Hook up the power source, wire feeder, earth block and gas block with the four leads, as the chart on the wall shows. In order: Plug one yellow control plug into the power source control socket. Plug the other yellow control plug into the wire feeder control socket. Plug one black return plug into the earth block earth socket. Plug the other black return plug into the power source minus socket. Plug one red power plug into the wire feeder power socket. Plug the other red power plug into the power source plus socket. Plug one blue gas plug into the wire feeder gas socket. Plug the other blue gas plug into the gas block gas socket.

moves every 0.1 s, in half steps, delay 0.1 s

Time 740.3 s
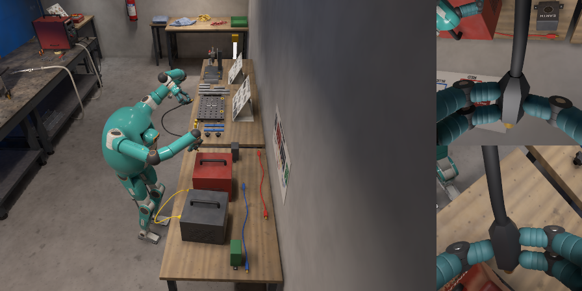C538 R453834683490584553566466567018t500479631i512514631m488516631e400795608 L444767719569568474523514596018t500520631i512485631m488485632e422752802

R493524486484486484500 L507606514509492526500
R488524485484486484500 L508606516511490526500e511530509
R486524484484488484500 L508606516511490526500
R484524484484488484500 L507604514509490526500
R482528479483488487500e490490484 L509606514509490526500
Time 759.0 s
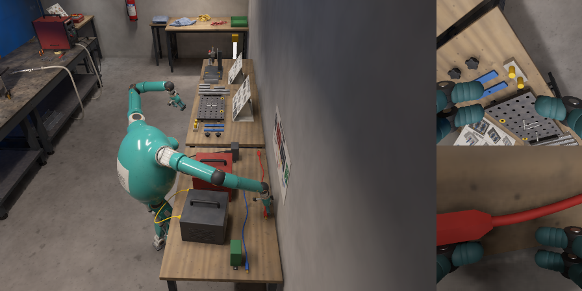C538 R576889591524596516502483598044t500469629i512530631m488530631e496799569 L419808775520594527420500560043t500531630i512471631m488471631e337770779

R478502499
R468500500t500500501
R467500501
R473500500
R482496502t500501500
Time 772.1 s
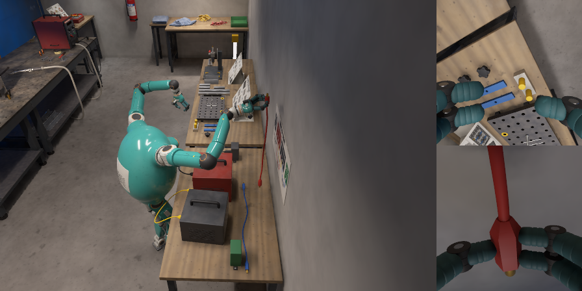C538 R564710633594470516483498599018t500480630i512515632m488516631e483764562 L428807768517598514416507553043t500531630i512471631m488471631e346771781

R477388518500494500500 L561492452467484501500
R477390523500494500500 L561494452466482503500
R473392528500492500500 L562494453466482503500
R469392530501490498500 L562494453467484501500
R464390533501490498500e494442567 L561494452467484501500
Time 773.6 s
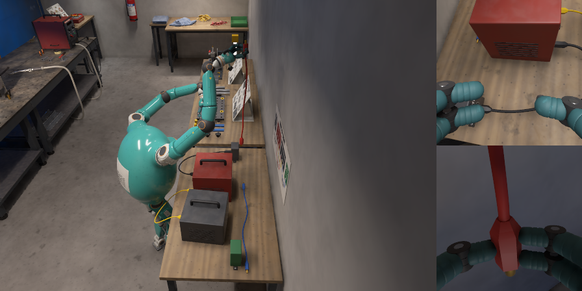C538 R533651665584471545452498588018t500480630i512515632m488516631e481733602 L478801726522573435403520490043t500531630i512471631m488471631e393783773

R462498537500488500500 L559496451467482501500e534524480
R467498533500490500500 L559496451466482503500e531524480
R471500531500490500500t500521485i500481487 L559496451466482503500e532528479
R476502530500492500500 L559498451467484501500
R478498521501494498500 L561494448467482501500
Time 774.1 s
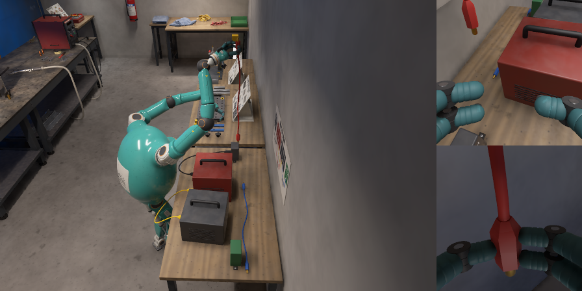C538 R524651675579471554443498582018t500480630i512515632m488516631e480732606 L495800712532550420406510469043t500531630i512471631m488471631e403790767

R481498516500494500500 L563500442469482503500
R485500514 L561506431474486502500
R488500511500496500500e496496499 L557514423481490499500e540524457
R491500509e496498495 L545518429490494500500e535514461
L531516446e527506468
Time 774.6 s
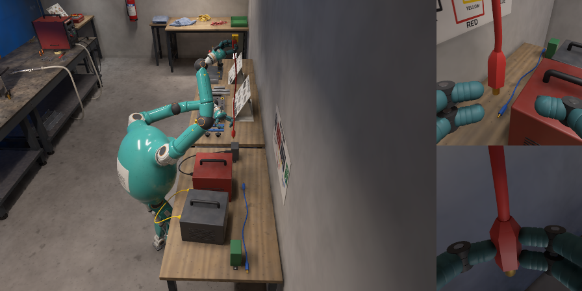C538 R519651679577470557440498580018t500480630i512515632m488516631e479731607 L511801694542531415410500456043t500531630i512471631m488471631e414799756

L515510472e514504483
R499498502 L504502491e503500495
Le497500500
hold
hold
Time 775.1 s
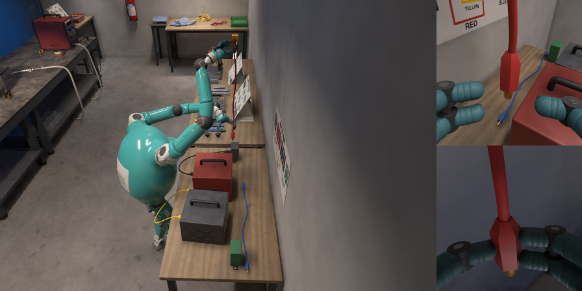C538 R519650679577470557440498580018t500480630i512515632m488516631e479731607 L514802688542531415410500456043t500531630i512471631m488471631e417799752

hold
hold
hold
hold
hold
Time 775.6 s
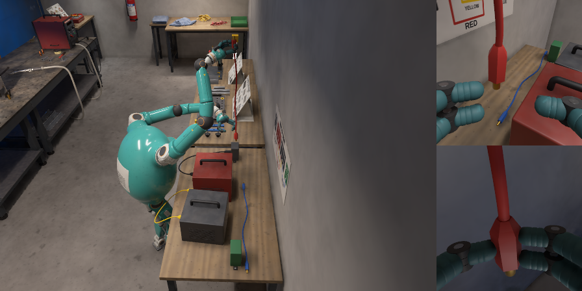C538 R519650679577470557440498580018t500480630i512515632m488516631e479731607 L514803688542531415410500456043t500531630i512471631m488471631e417799752

R500500500
hold
hold
hold
hold
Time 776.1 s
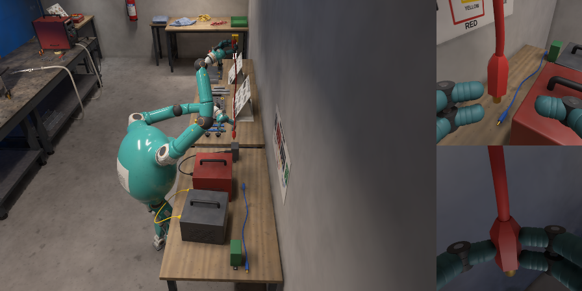C538 R519650679577470557440498580018t500480630i512515632m488516631e479731607 L514803688542531415410500456043t500531630i512471631m488471631e417799752

hold
Ri500481486
hold
hold
hold
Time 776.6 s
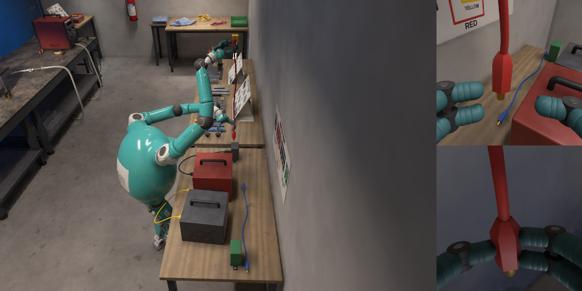C538 R519650679577470557440498580018t500480630i512515632m488516631e479731607 L514803688542531415410500456043t500531630i512471631m488471631e417799752

hold
hold
hold
hold
hold
hold
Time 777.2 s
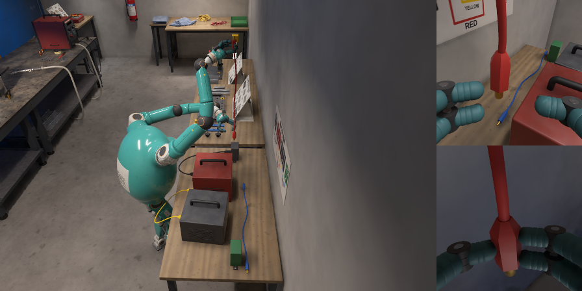C538 R519650679577470557440498580018t500480630i512515632m488516631e479731607 L514803688542531415410500456043t500531630i512471631m488471631e417799752

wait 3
L512502489501500498500
L525504478504500498500
L533506467507500497500
L535510461507500497500
L528510464
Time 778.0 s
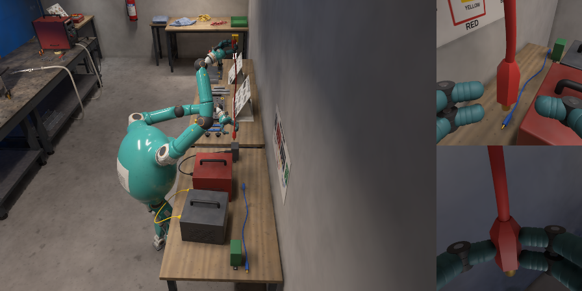C538 R519650679577470557440498580018t500480630i512515632m488516631e479731607 L520804683542534416410503456043t500531630i512471631m488471631e421798746

L518508471
L509504484
hold
hold
hold
hold
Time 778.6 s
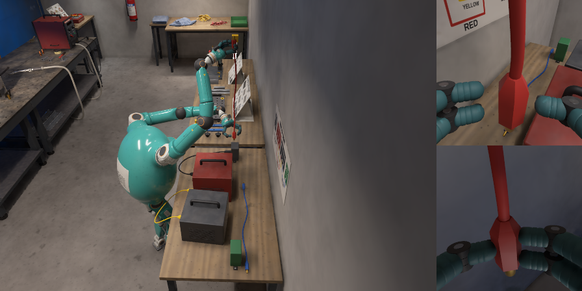C538 R519650679577470557440498580018t500480630i512515632m488516631e479731607 L523805678543534416410503456043t500531630i512471631m488471631e425798739

Rt500521486i500481485m500482490 Lt500494500i500505500m500505500
hold
L500500500i500505500m500505500
Lt500497500i500505500m500505500
Li500505500m500505500
Lt500498500i500505500m500505500
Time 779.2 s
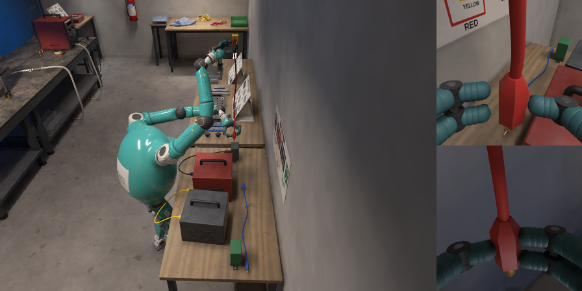C538 R519650679577470557440498580018t500480631i512515631m488515631e479731607 L523805678543534416410503456031t500525630i512477630m488477631e425798739

Lt500497500i500505500m500505500
Lt500497500i500505500m500505500
Lt500496500i500505500m500505500
Lt500496500i500505500m500505500
Lt500497498i500503499m500503499
Lt500489493i500509495m500509495
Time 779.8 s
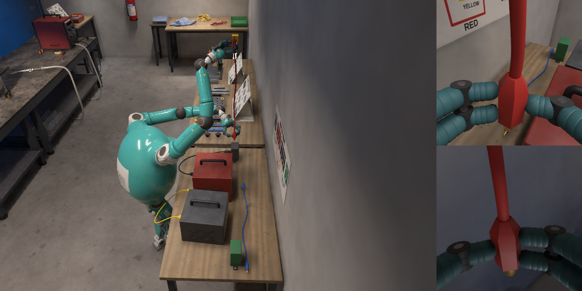C538 R519650679577470557440498580018t500480631i512515631m488515631e479731607 L523805678543534416410503456021t500521631i512484631m488484631e425798739

Lt500482488i500515491m500515491
Lt500480487i500516490m500517490
Lt500479488i500518490m500518490
hold
hold
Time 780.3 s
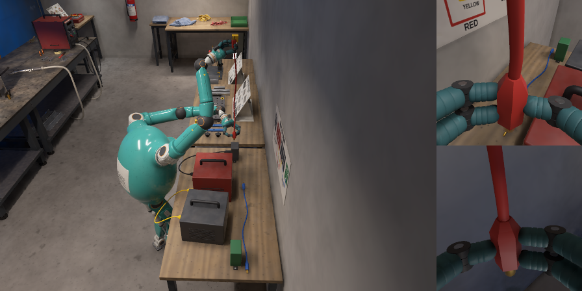C538 R519650679577470557440498580018t500480631i512515631m488515631e479731607 L523805678543534416410503456018t500519629i512485630m488485630e425798739

Lm500519489
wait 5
B498500497
B492500488
L497498498 B484499476
L493496495501500498500 B476498464
B469498453
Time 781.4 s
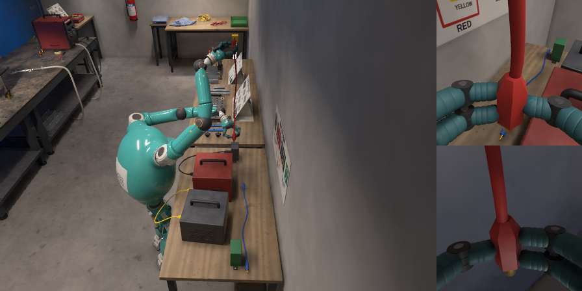C538 R518651674579471554443498582018t500480631i512515631m488515631e475731601 L522806671539534415409503459017t500519629i512485630m488484631e426798736

B462499443
B457499435
B453499429
B451499426
B451499425
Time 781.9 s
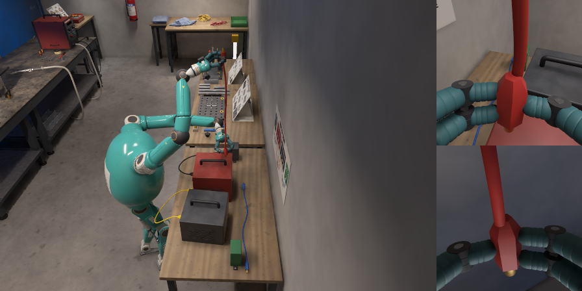C538 R502651629589470535462498593018t500480631i512515631m488515631e444731570 L505805627519534408402504481017t500519629i512485630m488484631e426798712

B452499426
B453499428
B456498433
B460498440
B467499449
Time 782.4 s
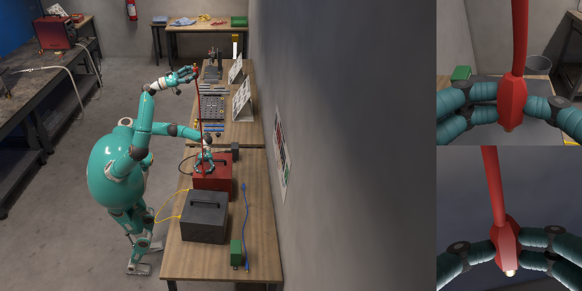C538 R469651583595470510489498599018t500480631i512515631m488515631e397731541 L472805579494534406400504508017t500519629i512485630m488485631e420798683

Ri500480484m500482491 B474499459
B481499471
B489499484
hold
hold
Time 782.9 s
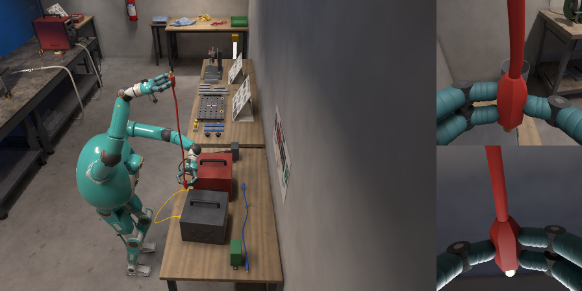C538 R448650563595470496503498600018t500480631i512515631m488515631e372731532 L450805559481534408402504522017t500519629i512485630m488485631e413798669

hold
hold
hold
hold
hold
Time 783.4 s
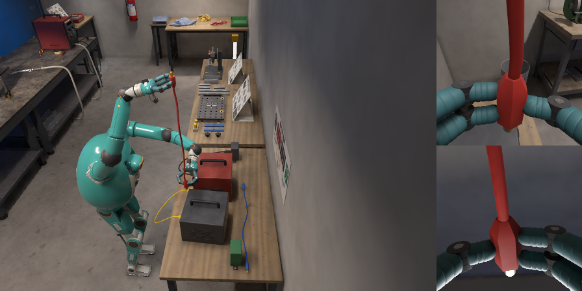C538 R448650563595470496503498600018t500480631i512515631m488515631e372731532 L451805560481534408402504522017t500519629i512485630m488484631e413798669

hold
hold
hold
R492528505500500506500 L493502512504504496500
R488558507501500514500 L488504525509508489500t500480489i500519489m500519488
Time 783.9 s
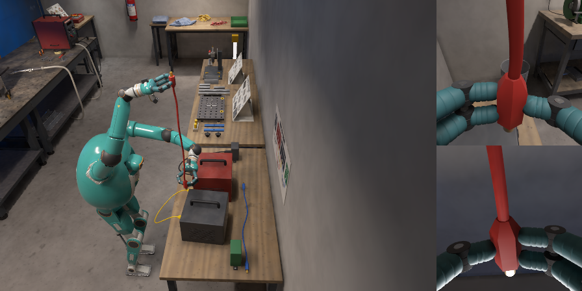C538 R448651563595470496503498600018t500480631i512515631m488515631e372731532 L451805560481534408402504522017t500519629i512485630m488484631e413798669

R487582509501502522500 L486506533511512485500
R481596513502500524500 L482504537513514483500
R479602513504500526500 L481504541515516481500
R481602511504502526500e488516471 L479504541517516481500
R481604513502502528500e488514475 L479506541517516481500
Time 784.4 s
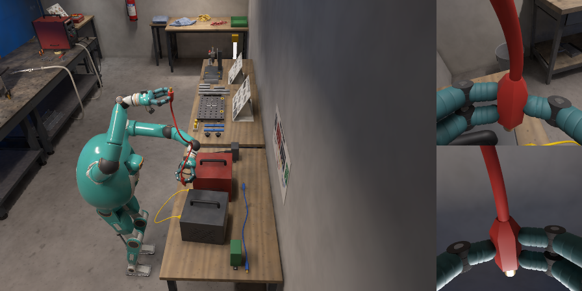C538 R444673566599488495504497600018t500480631i512515631m488515631e370736523 L446807569477546415407514533017t500519629i512485630m488485631e414795676

R481602513502500528500e488514477 L481506541515516483500
R483604513502500528500 L481508541515516483500
R481600513502500526500 L481506541517516481500
R479598513502500526500 L481502541517516481500
R481602513502502528500 L479504541515516481500
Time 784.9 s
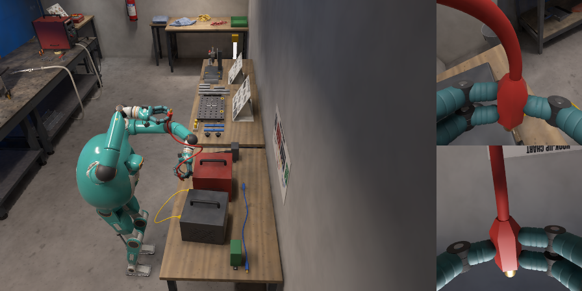C538 R438702569599512494506496600018t500480631i512515632m488515631e368741516 L441810580474563426416524549017t500519629i512485630m488485631e415790684

R483602513504502528500 L478508539515516481500e498476526
R485604513504500526500 L483510541515516481500e498474524
R487602513502500526500 L485514541515516483500
R491602511502500526500e501514490 L486522539515516483500
R495604512502502524500e501512490 L490528539517516481500
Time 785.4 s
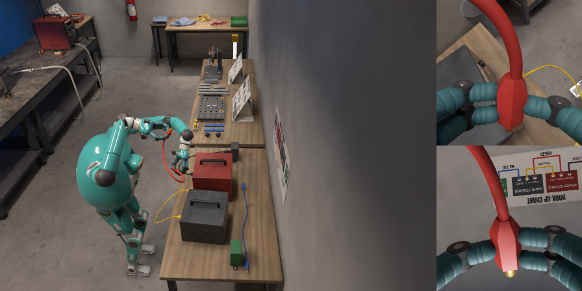C538 R433731573594535493508496600018t500480631i512515631m488515631e368746512 L436813592477576440429529564017t500519629i512485631m488485631e414785692

R495604512504502524500 L495532540515516481500
R497604512504500524500 L497540540515516483500
R497602512501500522500 L501540540515514483500
R497604510501500522500 L498542538515514483500
R495604512504500524500 L499542540515514483500
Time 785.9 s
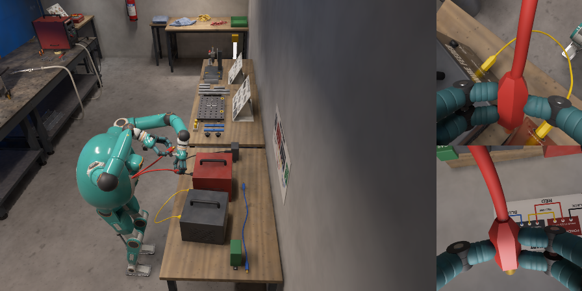C538 R432761576584554493510497599018t500480631i512515631m488515631e370751510 L435822603484588454445531578017t500519629i512485631m488485630e414784698

R495606512502502524500 L499542540515516483500
R497604512501502522500e520520501 L499542540515516483500
R499606510501502522500 L499542540515516483500
R497604510501502522500 L497542540515514481500e495492518
R497604512503500522500 L497542540515514481500
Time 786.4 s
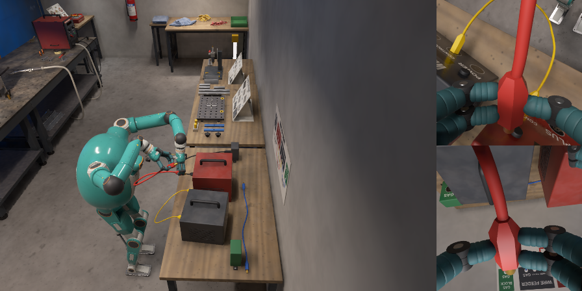C538 R430790579570571493512497599018t500480631i512515631m488515631e376757510 L434835615494595469463527589017t500519629i512485631m488485630e413785704

R497604510503500522500 L499540540515516483500
R497604510501502522500 L498542538515514483500
R497606510501502522500 L499544540517514483500
R497606512501500522500e531540512 L499542540515514483500
R497604510501500520500e529542512 L496542538515516483500
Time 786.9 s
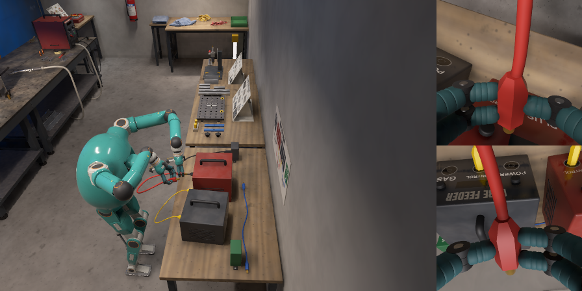C538 R429819582553584494513498599018t500480631i512515631m488515631e385768512 L434847626508598483480518596017t500519629i512485631m488485630e411785709

R497604510501502520500e529548512 L496542538515516483500
R497606510501502522500 L499542540515514481500
R497606510501500522500 L499550540515514481500
R499604510503500520500 L500558538515514485500
R503604508503502516500 L504566530511512487500
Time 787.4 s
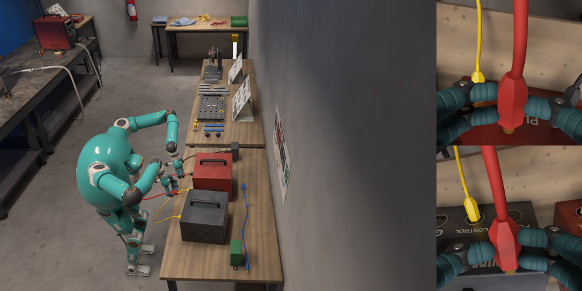C538 R427849585535594495514500599018t500480631i512515631m488515631e393782516 L434859637524597494497507600017t500519629i512485631m488485630e410787714

R506602504501502512500 L507570522507508490500e500532500
R508590501501500508500 L507564512e502530494
R510572499 L508552503i500519487
R508554499 L506542500500500500500
R506536500m500483492 L504528500
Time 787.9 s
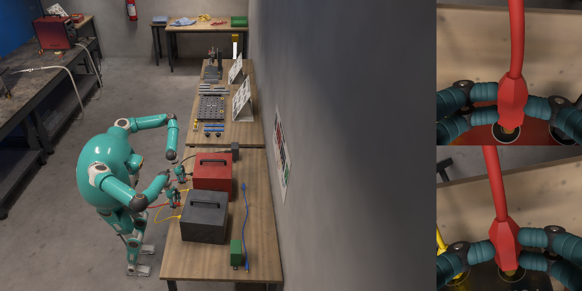C538 R429875586525597496515500599018t500480631i512515631m488515631e396797519 L437877643531595499504500600017t500519629i512485631m488485630e410796714

R502516500 L502512500
hold
hold
hold
hold
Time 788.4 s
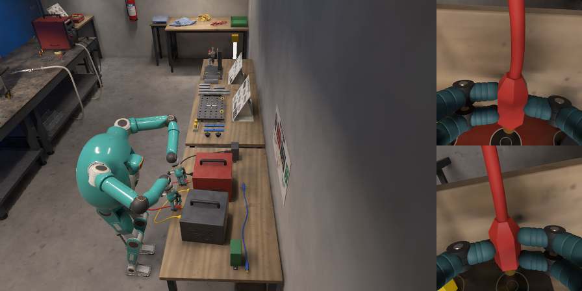C538 R429879586525597497515499599018t500480631i512515631m488515631e396801520 L437880643531595499504500600017t500519629i512485631m488485630e410798713

R514498499498502500500 L520496497500500504500
R526496500498504500500 L538494496501500508500
R528496500e509490511 L538496496
R522498499 L526500498500500504500
R520498497 L520498499
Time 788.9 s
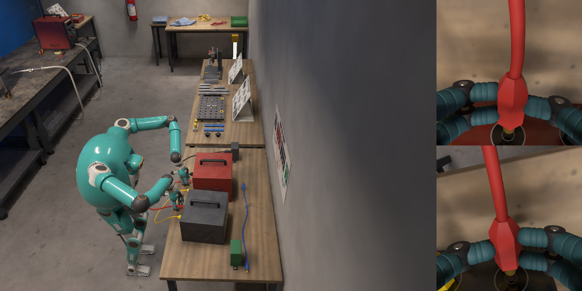C538 R434879586525597495517500599018t500480631i512515631m488515631e398800521 L443880642528596499504500600017t500519629i512485631m488485630e411798711

R516498497 L516498499
R510500499 L510498499
L504500500
hold
R500498500
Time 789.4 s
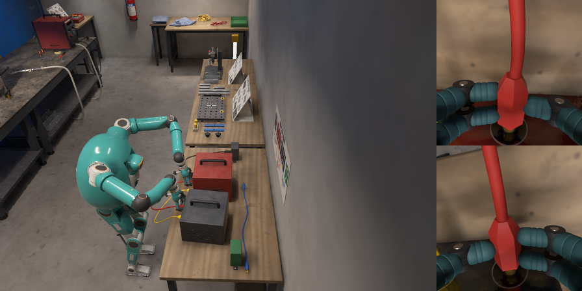C538 R437879586525597495517500599018t500480631i512515631m488515631e398799522 L447880642527596499504500600017t500519629i512485631m488485630e411798710

R502498500 L500500500
R510498497 L508500499
R518498497 L518498499
R522498499 L524498498
R528498496 L528498498
R532498496 L528500498
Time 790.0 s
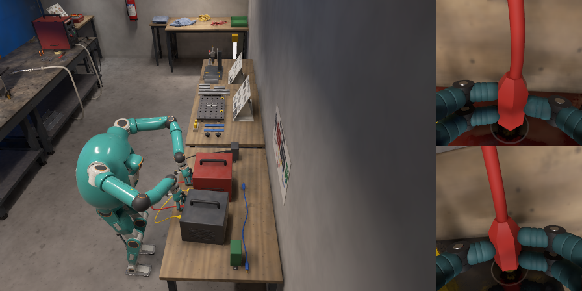C538 R439879585525597495517500599018t500480631i512515631m488515631e399799522 L449880642527596499504500600017t500519629i512485631m488485630e411799709

R530498496 L532498500
R530498496t500522484m500484493 L532498500t500479486i500517489m500518490
Ri500483489m500482489 L528498500
R518498497 L514500499
R504498500 L506498500
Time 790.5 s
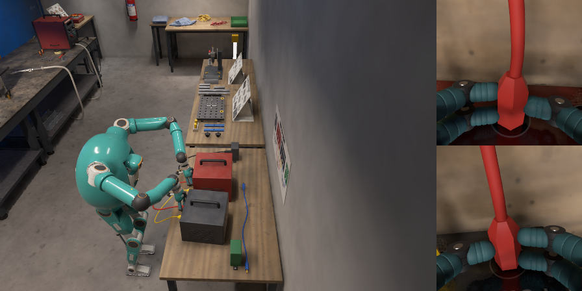C538 R442879585525597495517500599018t500480631i512515631m488515630e399800523 L451880641527596499504500600017t500519629i512485631m488485630e411799709

R496498500 L498498500
R490498501 L492498501
hold
R490498503
hold
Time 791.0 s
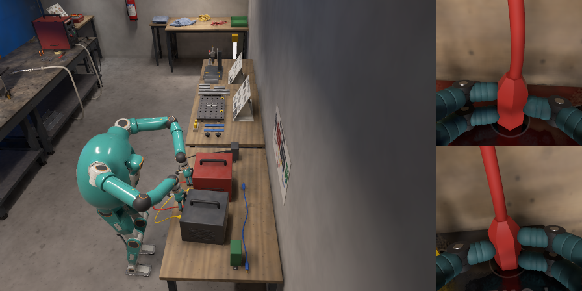C538 R442879585526597495517500599018t500480631i512515631m488515630e399799522 L451880642528596499504500600017t500519629i512485631m488485630e411799710

hold
R492500501t500512493i500491495m500490496 Lt500489494i500510495m500510495
R494500500t500500499i500499500m500499500 L496498500t500500501i500501500m500501500
Rt500498500i500502500m500501500 Lt500502500i500499500m500499500
Rt500497500i500503500m500503500 L498500500t500502500i500498500m500497500
Rt500496500i500504500m500505500 L498500500t500503499i500497499m500496499
R498498500t500493500i500508500m500508500 L496496500t500506499i500491499m500491499
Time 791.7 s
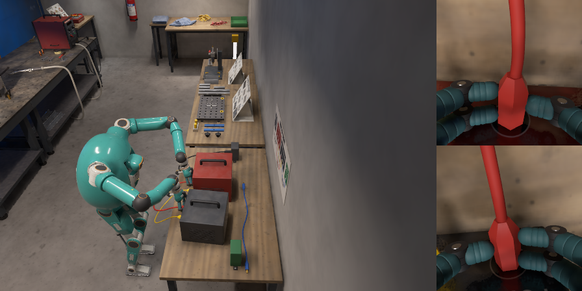C538 R441879585525597495517500599021t500478631i512516631m488515631e399800522 L450880641527596499504500600022t500522630i512483631m488483631e411799709

R494484502t500491499i500513499m500512500 L488472503t500512500i500488499m500488500e499476508
R488468501t500494499i500510499m500510500 L476446508500496498500t500507501i500490500m500491500e495460518
R480456497 L462430527500486498500t500503500e488452535
R472452494m500503500 L453430547498474500500e481454549
R471448492500502498500 L454438559498468500500
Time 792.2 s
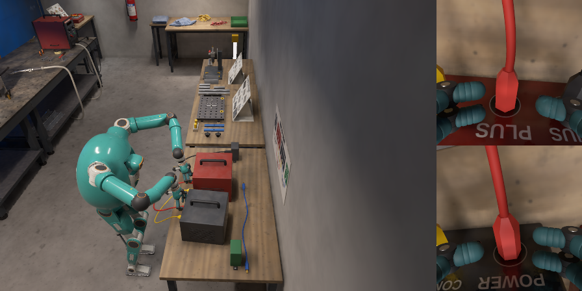C538 R438873585525597495517500599042t500469630i512529631m488528631e398796521 L445870644528596500499500600043t500532630i512471631m488471630e410792714

R469448488t500501500 L458446565498464502500t500499500
R471450482 L460452565498462502500
R471452478498502500500 L460454565498462500500
R468454476498504498500 L462456565498462500500
R468454476 L462454567498462500500
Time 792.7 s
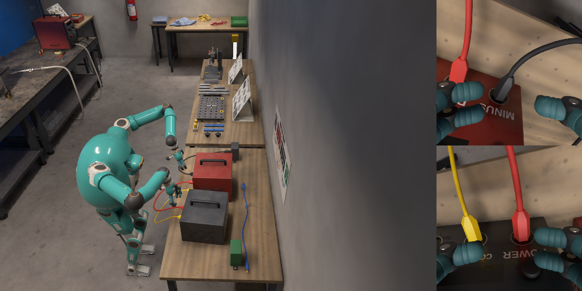C538 R430859581527596495518500598043t500469630i512529631m488529631e393788515 L433855661527596507466503594043t500531630i512471631m488471630e402782729

R468454476500502500500e468464474 L460454567498462500500
R468454474500502500500e466462474 L462454565498462500500
R470454474500502498500 L464454564498464500500
R472454474500504498500 L468454566498464502500e441468544
R480450473 L478454564498464502500e440468538
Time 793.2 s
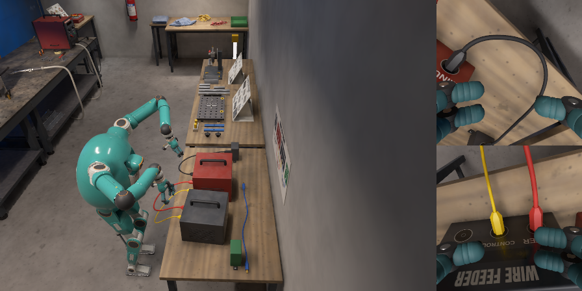C538 R421847574528596494520500598043t500470630i512529631m488529631e384779507 L423843680524596513436506576043t500530630i512471631m488471630e388774744

R486450471500502500500 L486454565498462500500
R494450470500502498500 L498456566498462500500
R502450472498504498500 L508456564498462500500
R510448471 L512454563498462500500
R516450471500502498500 L512454565498464500500
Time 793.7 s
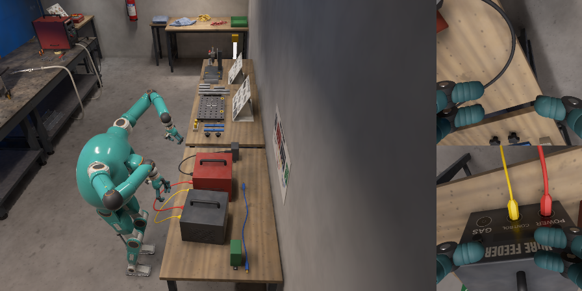C538 R418833566530595492523500597043t500470630i512529631m488529631e373772502 L420830698518597517413508549043t500530630i512471631m488471630e372768753

R520450471500502498500 L512454565498464500500
R522450473500504498500 L514454563498464500500
R524452472 L514454563498462500500
R524452470498502498500 L512456565500462500500
R522452471498502498500 L512456563500464500500
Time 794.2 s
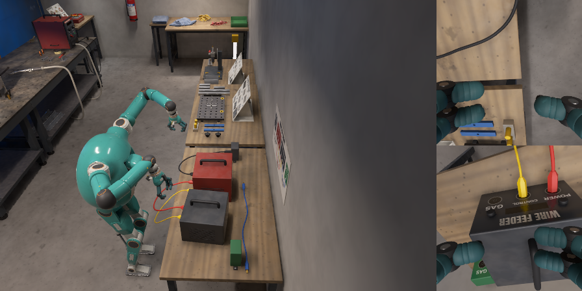C538 R424819558531595492525500597043t500470630i512529631m488529631e367768500 L423817716511597520401508515043t500530630i512471631m488471630e363767757

R520454473500504498500 L512456561498464500500
R517462479 L511462551498470500500
R513472483500502498500 L509472540500478500500
R507484492 L503486522
L500496506
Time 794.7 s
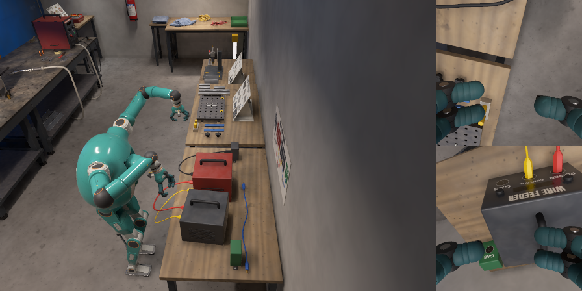C538 R429808552532594491528500596043t500470630i512529631m488529631e365766499 L426807731505598520401508486043t500530630i512471631m488471630e361766757

R500500500
L500500498500498500500
hold
L500500500
hold
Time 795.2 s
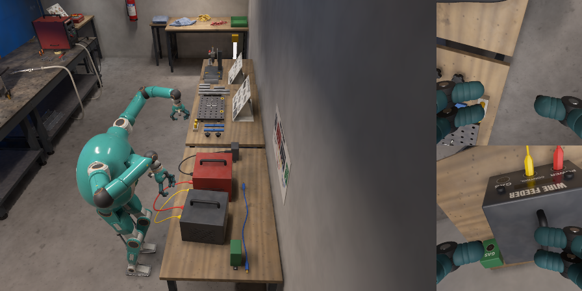C538 R429808551533594490528500596043t500470630i512529631m488529631e365766499 L426806731504598520402508484043t500530630i512471631m488471630e361766757

B503501494
B509504483
B515506470
B521508458
B526510448
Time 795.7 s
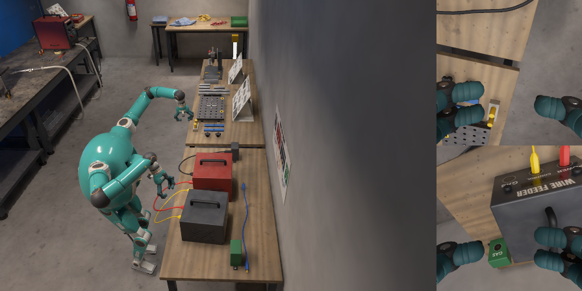C538 R428808546532594488534500594043t500470630i512529631m488529631e362766499 L437806727506598520401508490043t500530630i512471631m488471630e370766757

B531512439
B534513433
B536513428
B538513425
B539513424
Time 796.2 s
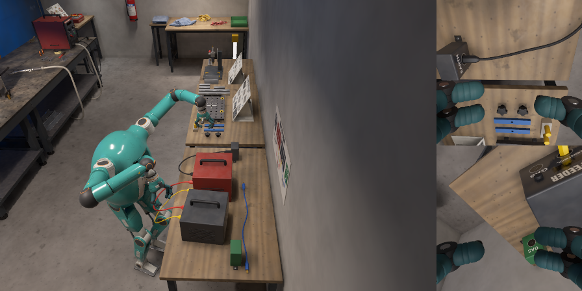C538 R424808529528594481556500583043t500470630i512529631m488529631e348766499 L477806701510598518401508515043t500530630i512471631m488471630e417766748

B538513425
B536513429
B533512435
B529511441
B524509450
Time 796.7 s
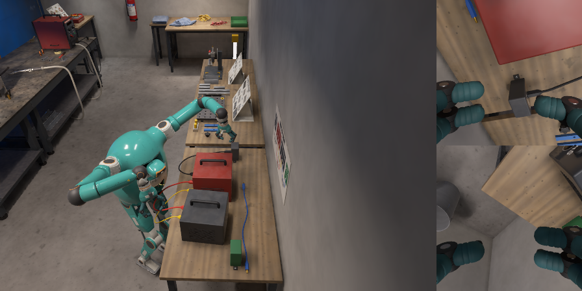C538 R415808511522594474576500565043t500470630i512529631m488529631e333766503 L512806663515598515409507541043t500530630i512471631m488471630e468766723

B520508460
B514506472
B508503484
hold
hold
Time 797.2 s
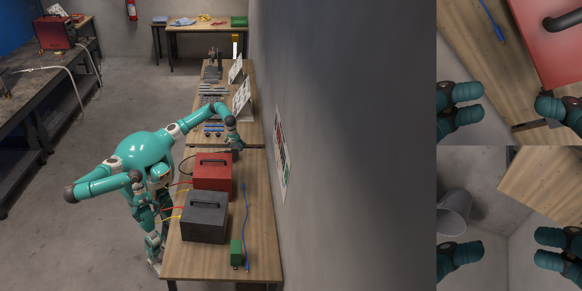C538 R409808504519594472583500555043t500470630i512529631m488529631e326766506 L523806644516598513414507551043t500530630i512471631m488471630e489766706

hold
hold
hold
hold
hold
